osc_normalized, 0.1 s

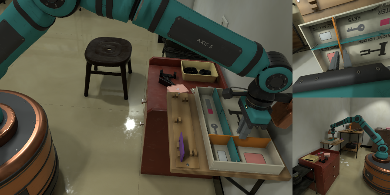R 1015 -136 686, 0 0 -100, 0 100 0, 13. Base. Camera 691 -646 1209, 3 78 -63, 100 3 8

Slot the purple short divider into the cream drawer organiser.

[-0.050, -0.011, 0.033, 0.000, 0.005, 0.102, 0.77, 0.000, 0.000, 0.000]
